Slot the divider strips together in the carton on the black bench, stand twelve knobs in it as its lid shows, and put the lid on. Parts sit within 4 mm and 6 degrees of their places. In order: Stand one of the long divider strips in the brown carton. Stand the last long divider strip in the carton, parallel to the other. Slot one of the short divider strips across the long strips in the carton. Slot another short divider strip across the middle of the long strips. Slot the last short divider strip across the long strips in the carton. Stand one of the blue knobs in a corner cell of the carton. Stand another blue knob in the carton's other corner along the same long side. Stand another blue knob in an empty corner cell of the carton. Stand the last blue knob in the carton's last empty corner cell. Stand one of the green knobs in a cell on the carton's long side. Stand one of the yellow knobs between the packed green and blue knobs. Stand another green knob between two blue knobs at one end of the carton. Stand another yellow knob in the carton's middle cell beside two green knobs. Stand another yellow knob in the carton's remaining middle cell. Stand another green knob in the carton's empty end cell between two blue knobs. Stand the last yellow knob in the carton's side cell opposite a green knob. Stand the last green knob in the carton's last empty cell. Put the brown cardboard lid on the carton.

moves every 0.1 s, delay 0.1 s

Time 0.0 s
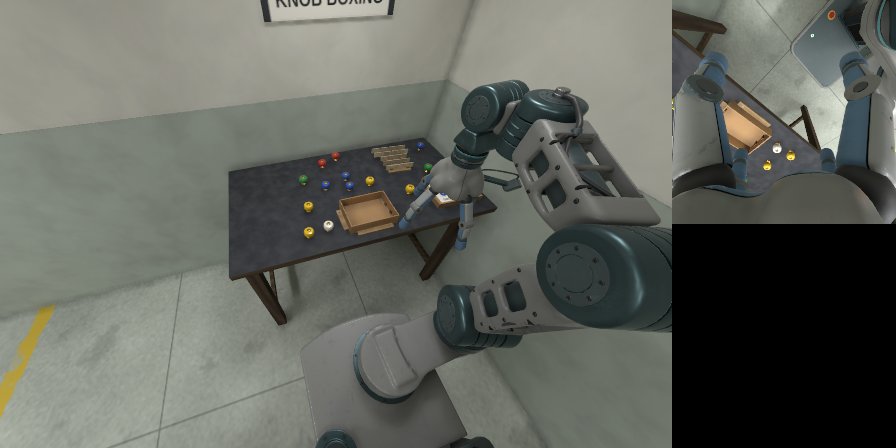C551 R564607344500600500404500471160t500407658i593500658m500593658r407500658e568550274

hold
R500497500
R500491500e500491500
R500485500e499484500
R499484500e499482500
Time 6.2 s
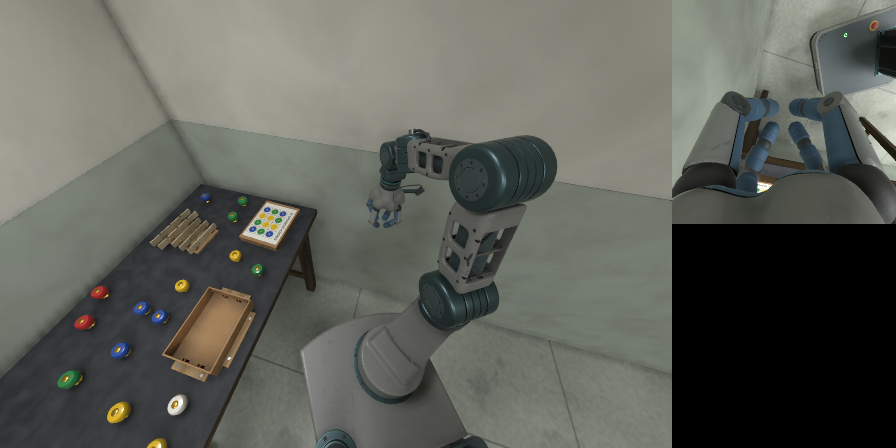C551 R539650377500600500429500429024t500478657i522500658m500522658r479500657e557552315

B503499508
B507499517
B511500527
R499501501500499500500 B515500538
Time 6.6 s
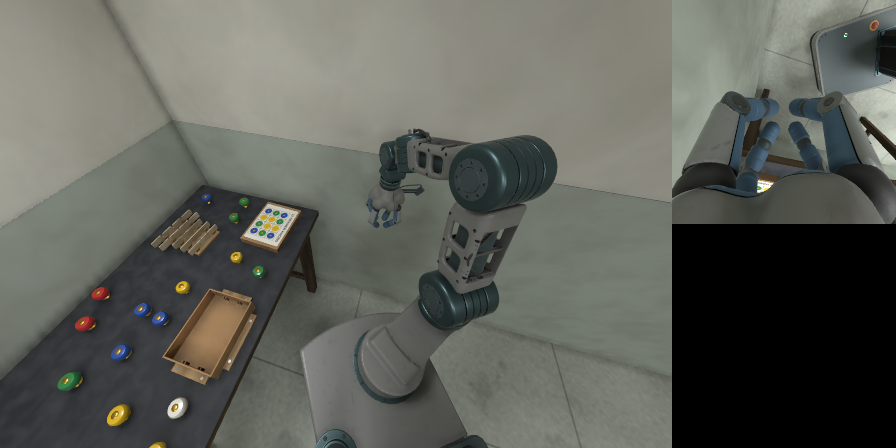C551 R539649377500600500429500429024t500478657i522500658m500522658r479500657e557552315

B518500547
R499500500 B522500554
R499500501 B525501563
B527501571
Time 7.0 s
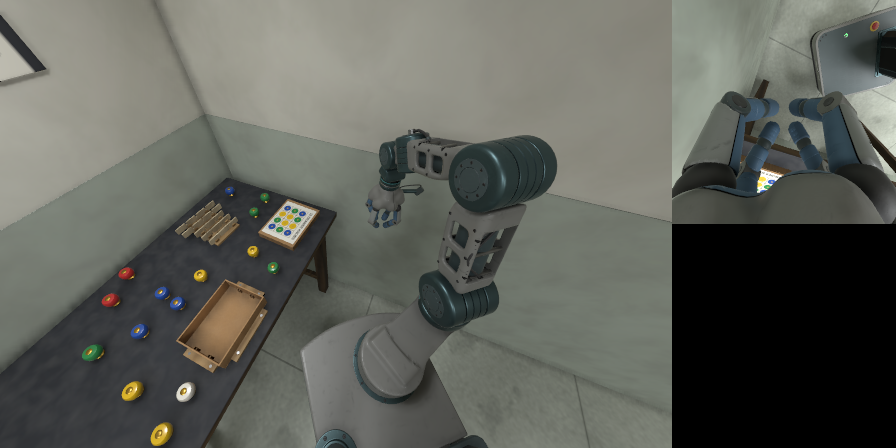C551 R539649377500600500430500429024t500478657i522500658m500522658r479500657e557552315

B529502576
B532502580
R499500500 B533502583
B534503585
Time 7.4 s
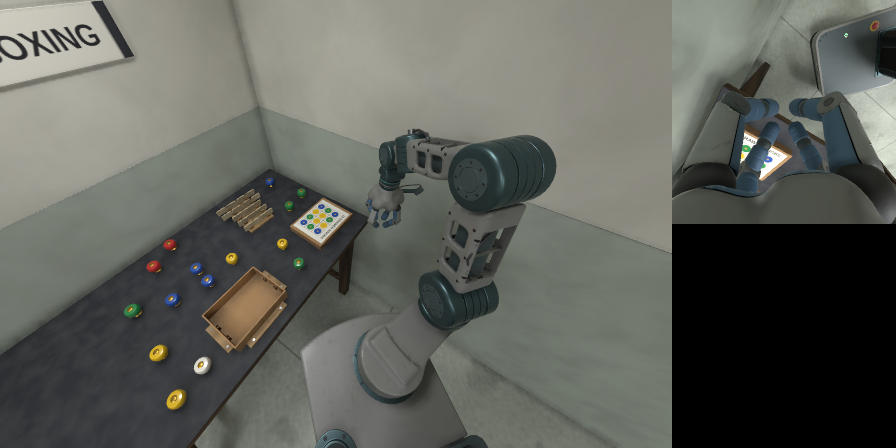C551 R539649377500600500430500429024t500478657i522500658m500522658r479500657e557552315

B534503586
B534503585
B533503582
B532503580
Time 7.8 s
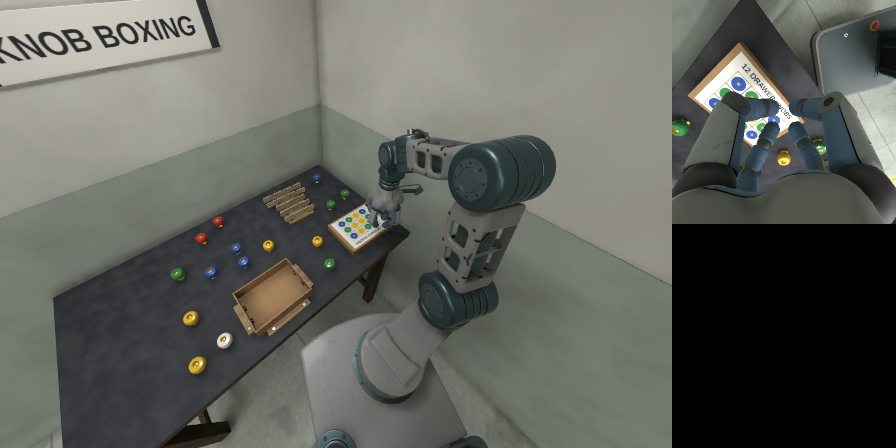C551 R539650377500600500430500429024t500478657i522500658m500522658r479500657e557552315

B531503575
B529503570
B527503564
B524502556
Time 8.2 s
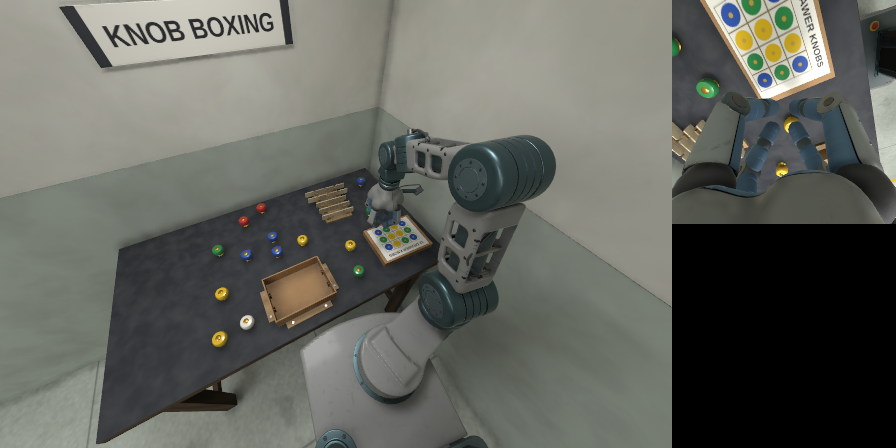C551 R539650377500600500430500429024t500478657i522500658m500522658r479500657e557552315

B521502547
B518502540
R501499500 B514502532
B510501522
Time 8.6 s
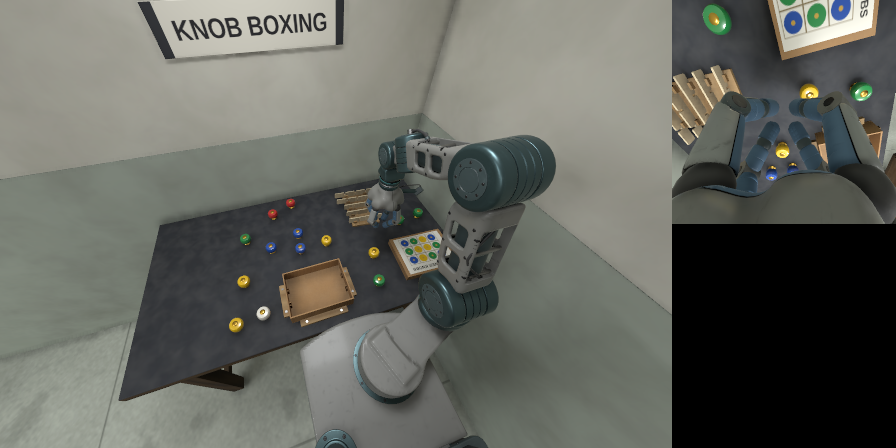C551 R539649377500600500430500429024t500478657i522500658m500522658r479500657e557552315

R502500499 B506501514
R502500499
hold
hold
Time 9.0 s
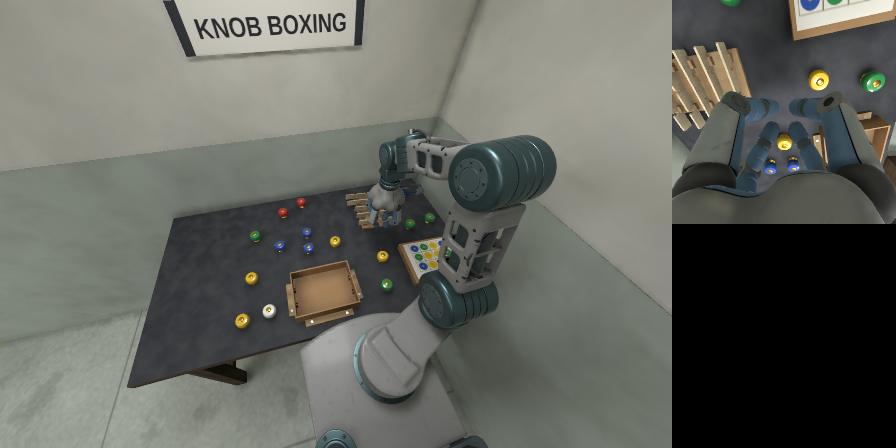C551 R539650377500600500430500429024t500478657i522500658m500522658r479500657e558552315

R499503514500499500500 B500500500
R499506529500498500500
R498509542500498500500
R498509547500497500500
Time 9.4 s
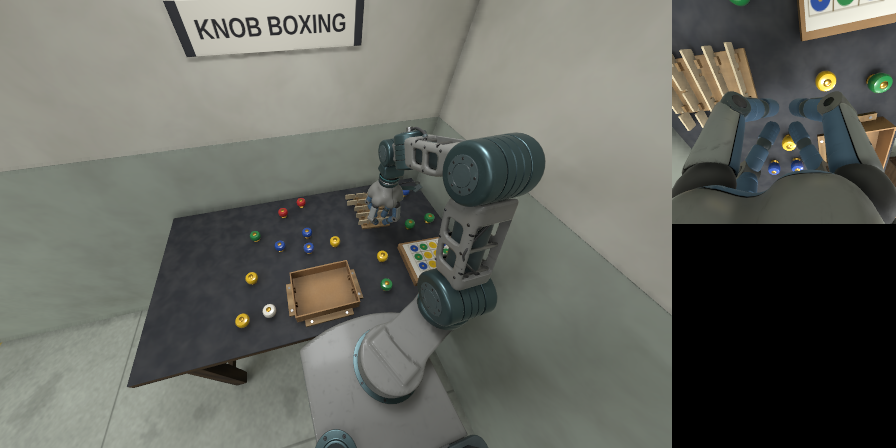C551 R539650383500600500431500428024t500478657i522500658m500522658r479500657e556553320

R498510550500497500500
R499510552501497500500
R499510552501497499500
R498510551501497499500
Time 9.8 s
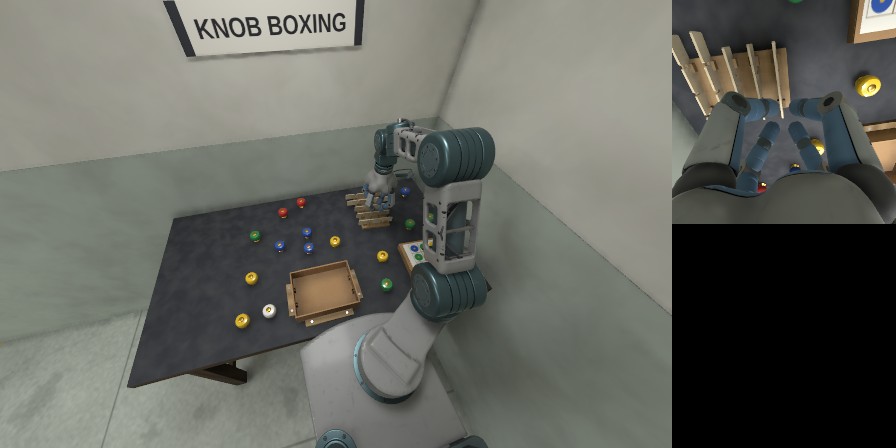C551 R539655403500600499434499425024t500478657i522500658m500522658r479500657e551561338

R497511551501497500500
R498511552501497500500
R499513551501497500500
R498515548501497500500
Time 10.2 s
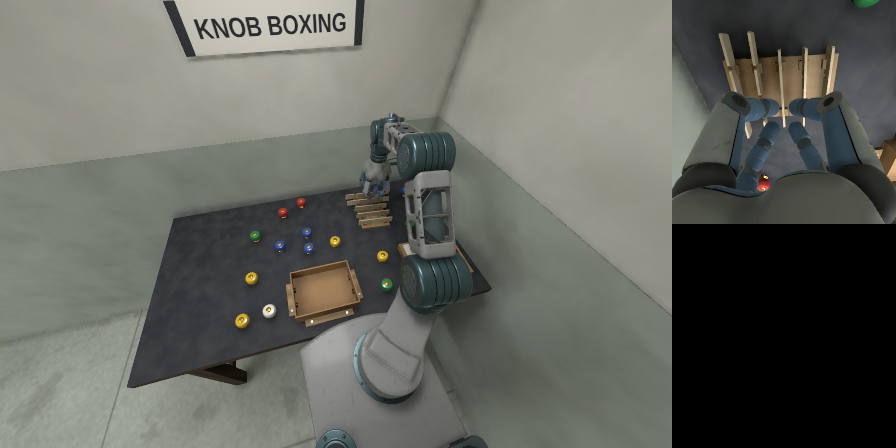C551 R538659425500600499437499422024t500478657i522500658m500522658r479500657e546573357

R499518539502497500500
R499519528
R499512514501499499500
R499504505
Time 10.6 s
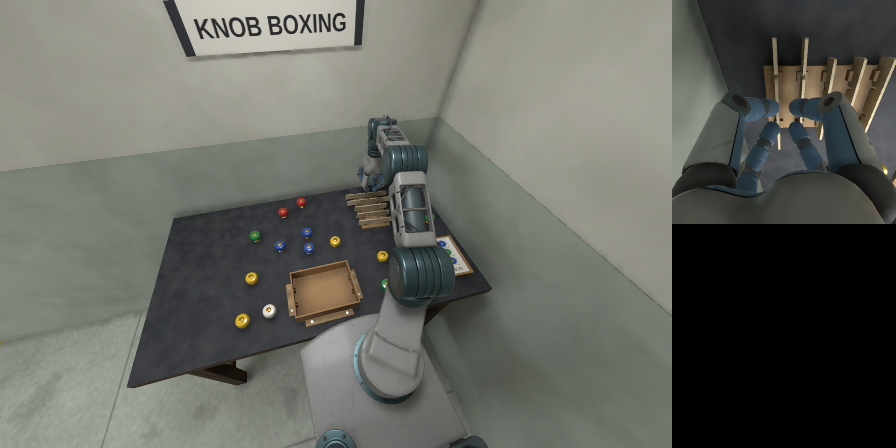C551 R538666441500600500440499420024t500478657i522500658m500522658r479500657e542588370

hold
hold
hold
hold
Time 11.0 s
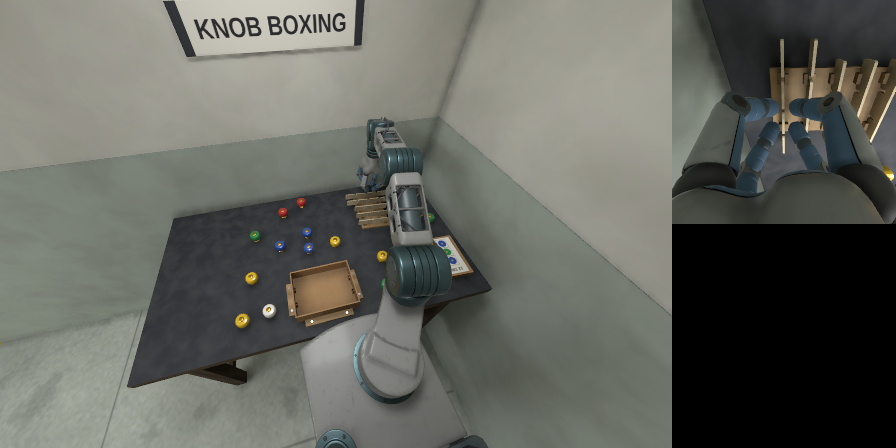C551 R538667442500600500441500420024t500478657i522500658m500522658r479500657e541590371

hold
hold
R499500500
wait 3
R497510501
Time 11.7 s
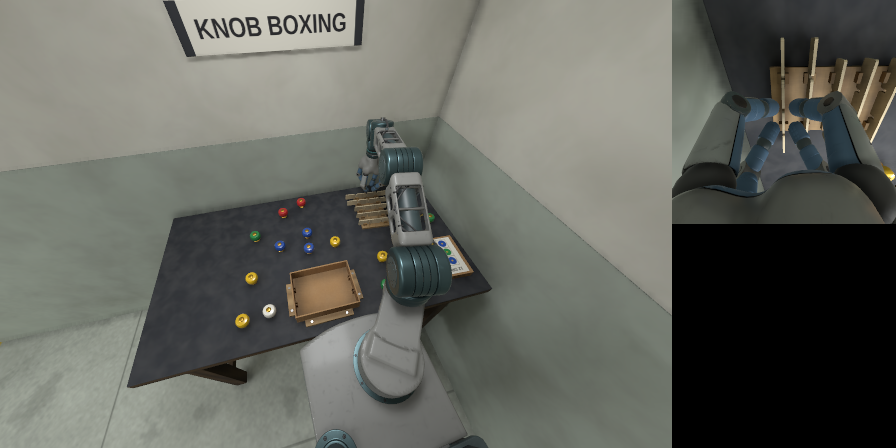C551 R537667442501600500441500420024t500478657i522500658m500522658r479500657e541590371

R494520501500499501500
R495524500
R498519500t500505500i495500500m500495500r504500500
R500512500
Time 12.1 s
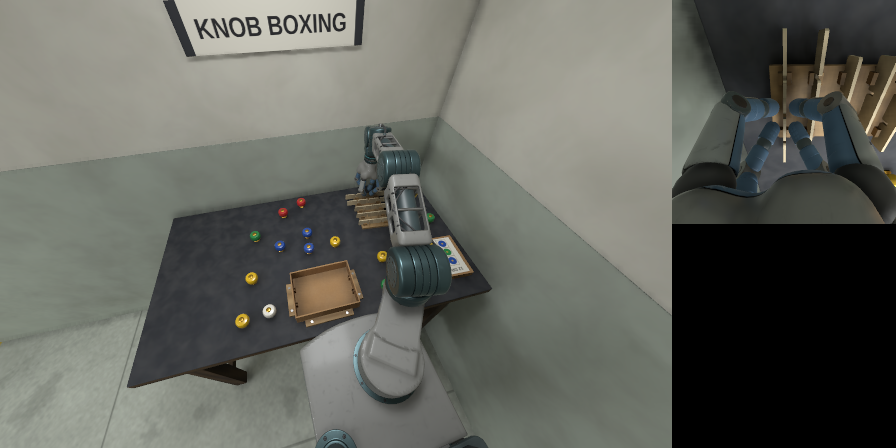C551 R536676442500600500441500419023t500479658i521500658m500521658r479500657e541593373

R500506500t500505500i495500500m500495500r504500500
R500502500t500505500i495500500m500494500r504500500
Rt500505500i495500500m500495500r504500500
Rt500505500i495500500m500494500r504500500
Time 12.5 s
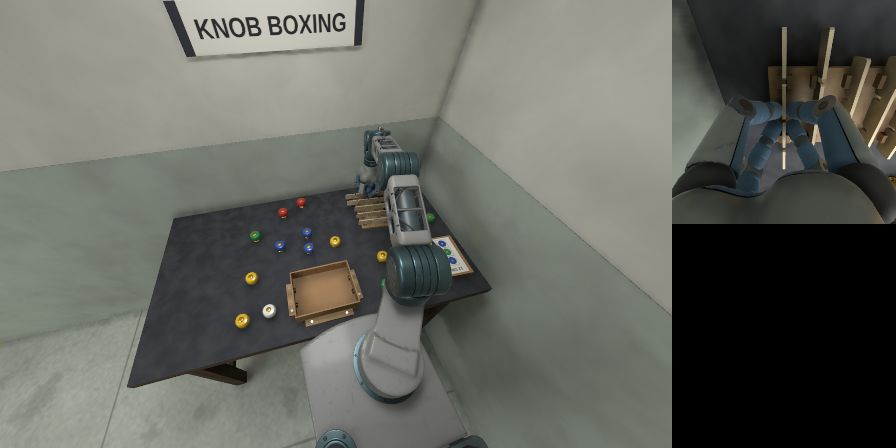C551 R536677442500600500441500419011t500485658i516500658m500515658r484500657e541594373

Rt500500499i499500499m500499499r505500500
Rt500502499i498500499m500497499r501500500
R500492499t500507497i491500495m500490495r507500496
R500477499t500512495i484500492m500483492r513500493e502491495
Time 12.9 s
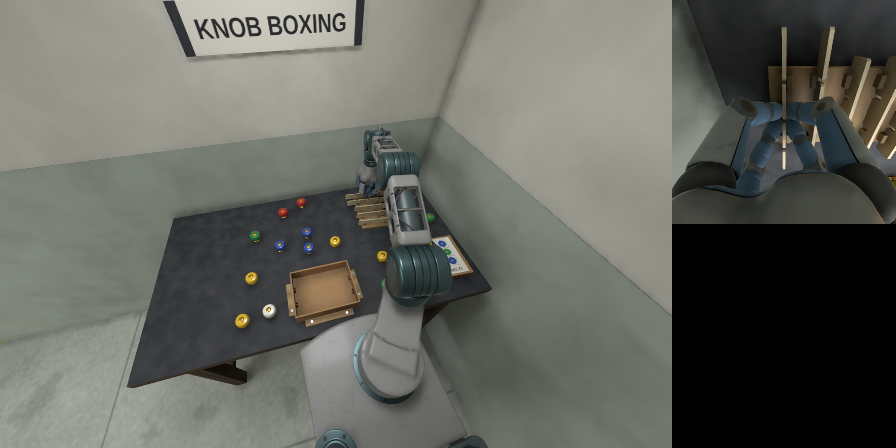C551 R536677442500600500441500419009t500486658i515500658m500514658r486500658e541594373

R496465491502500500500t500514493i480500489m500480489r518500490e504477486
R490464476503499500500m500481489r517500490
R484471461504499501500t500512493
R480483453504499501500
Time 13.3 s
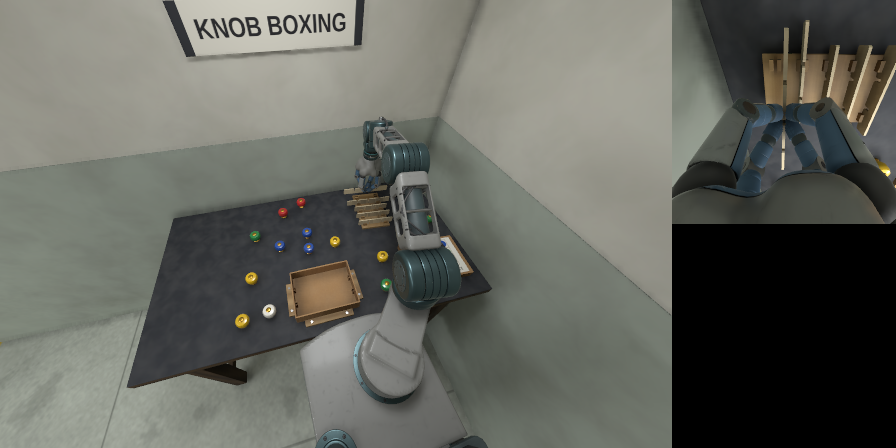C551 R533664436500600503442503419005t500488657i513500657m500512658r487500657e542584366

R478493449504499501500
R477498448504499501500
R478500447504499501500
R478501447504499501500
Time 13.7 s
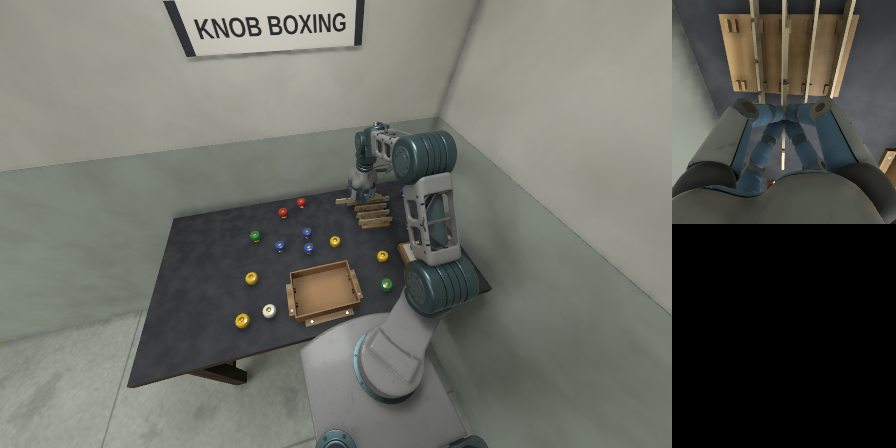C551 R523661415498599511443508418005t500488657i513500657m500512658r487500657e543567348

R478501447504499501500
R478500447503498501500
R478500447503498501500
R478501448504499502500
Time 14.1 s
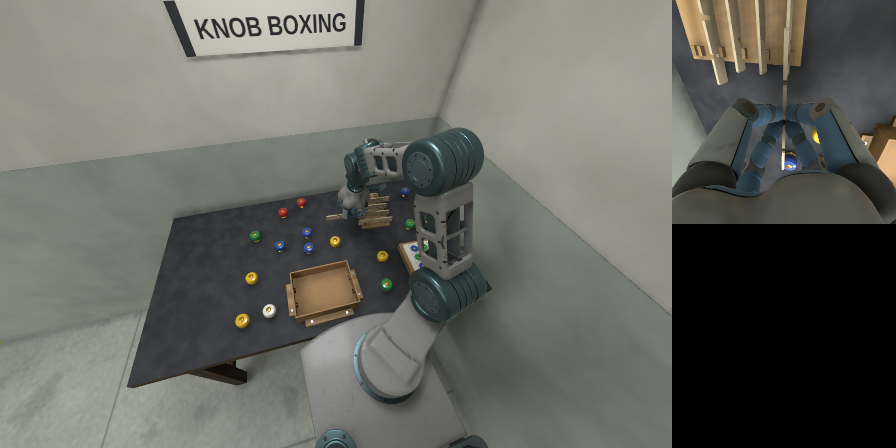C551 R514661393497598518445513418005t500488657i513500657m500512658r487500657e544558330

R478501448504499502500
R478500448504499501500
R477500448504499501500
R478501448504499501500
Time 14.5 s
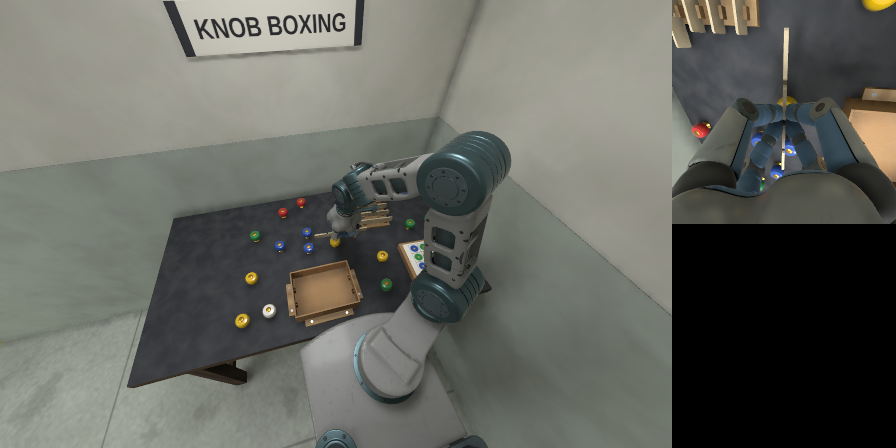C551 R504661371494597525445518418005t500488657i513500657m500512658r487500657e545552316

R478501448504498501500
R478501448504498501500e501499483
R477502448504499501500e496500486
R478505448504499501500e489501490
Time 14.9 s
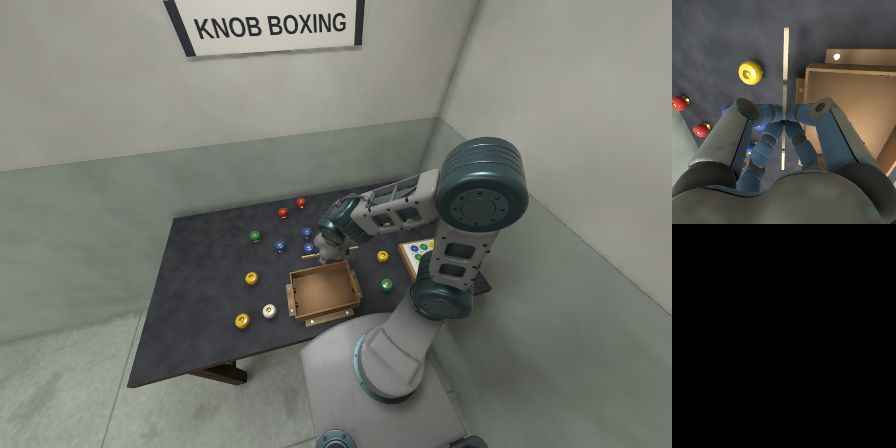C551 R495661349492595531446523419005t500488657i513500657m500512658r487500657e547550307

R479510455503499501500e483502493
R485517466503499500500
R491515479502499500500
R496508491
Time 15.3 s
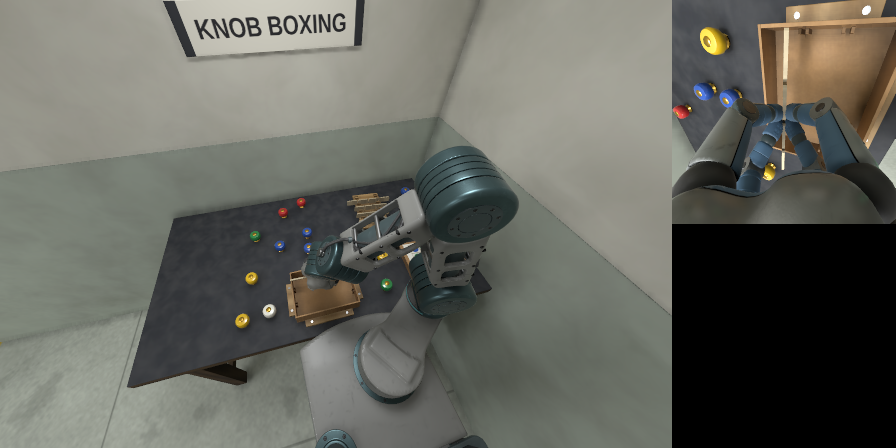C551 R488666333492593537447527420005t500488657i513500657m500512658r487500657e540551303

R499502498
hold
hold
R505501500499499500500
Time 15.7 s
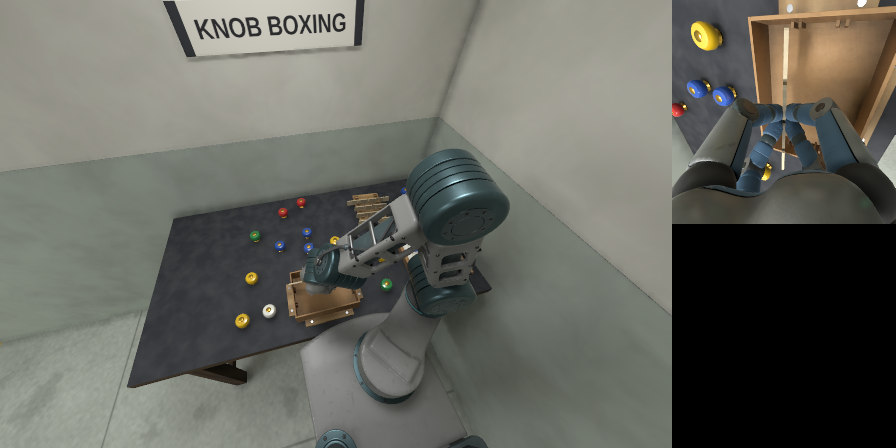C551 R487667331491593537447527419005t500488657i513500657m500512658r487500657e537552303

R508503500499498500500
R507507500
R503511500
R500513500
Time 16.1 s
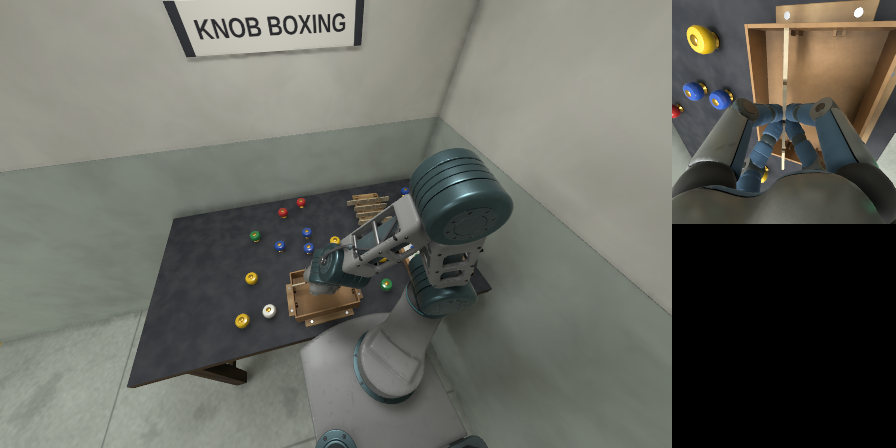C551 R489669331490593536449526418005t500488657i513500657m500512658r487500657e538552303

R500512500
R501510500
R500507500
R500503499
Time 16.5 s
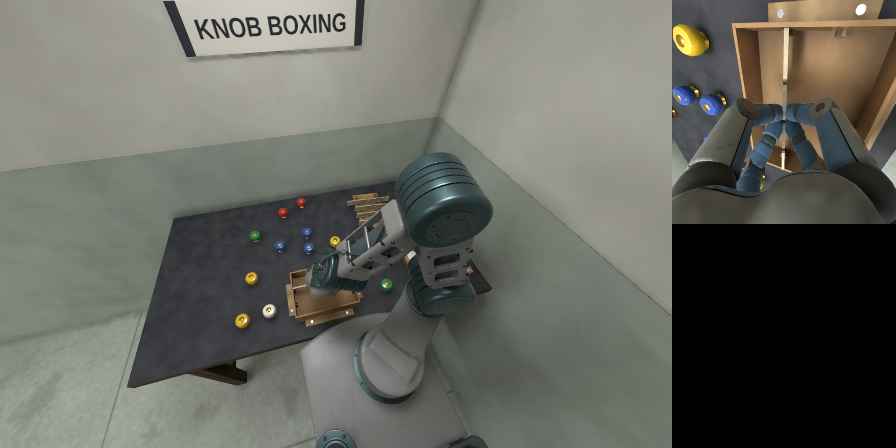C551 R489674331491593536449526418005t500488657i513500657m500512658r487500657e533553303

R500501498
R501501498498500500500
R500501499495500499500
R500501502490500497500
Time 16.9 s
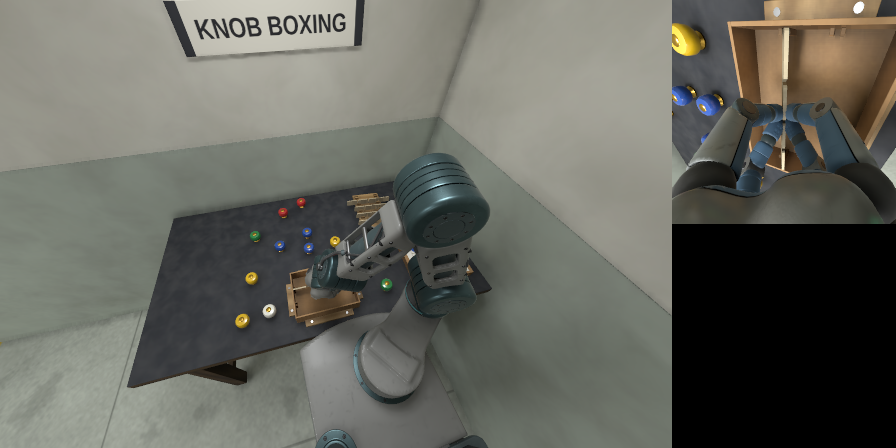C551 R489675331490593534449525418005t500488657i513500657m500512658r488500657e533554303

R499502504484500496500
R499503506481500495500t500511494i482499490m501481489r516499490
R499504507481500495500i482499490m501481489r516499490
R499506506485500496500i482499490m501481489r516499490
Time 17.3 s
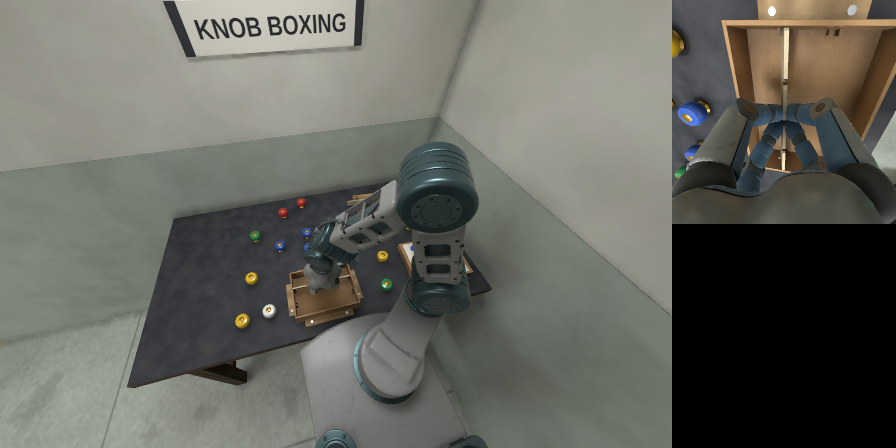C551 R489675332496599513450510414005t500488657i513500657m500512658r488500656e533553309

R499508504489499498500i482499490m501481489r516499490
R499508503494500499500i482499490m501481489r516499490
R499508501i482499490m501481488r516499490
R500505500m501481489r516499491
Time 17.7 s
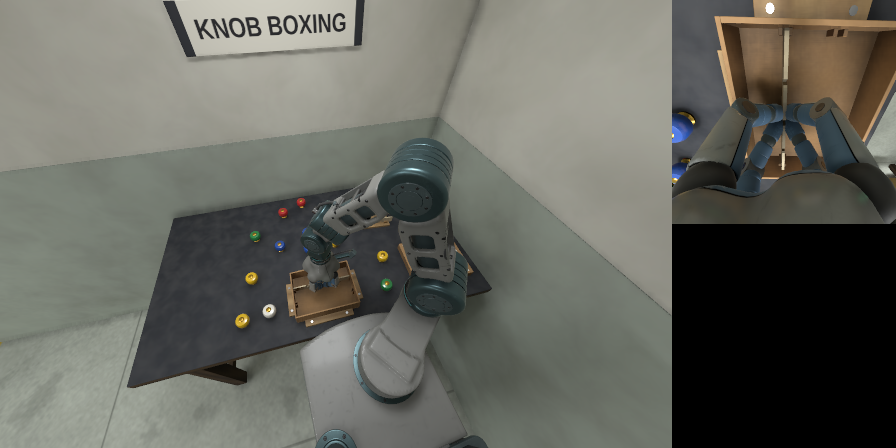C551 R489678333499600500450499413005t500488657i513500657m500512658r488500656e530556316

Ri482499490m501481489r516499491
Ri482499490m502482489
R500501500i482499490m502481489r517499490
Ri482499490m502481489r517499490
Rt500506498i491500496m501490495r509500496
R500500500t500500501i501500500m500501500r499500500
R500499500t500498500i502500500m500502500r498500500
